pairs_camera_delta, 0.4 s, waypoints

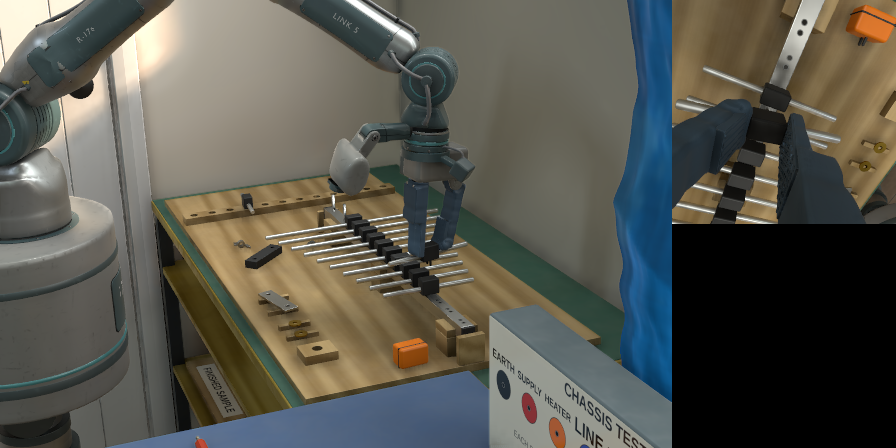R 122 32 1624, -4 95 30, -90 10 -43, 26. Base. Camera 707, -5 -94 -33

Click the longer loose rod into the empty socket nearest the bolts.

position x=+11 y=+35 z=-35 rotation rx=-0.1 ry=+6.0 rz=+1.9 grip=-9 | base forward=+0 left=+0 turn_left=+0.0
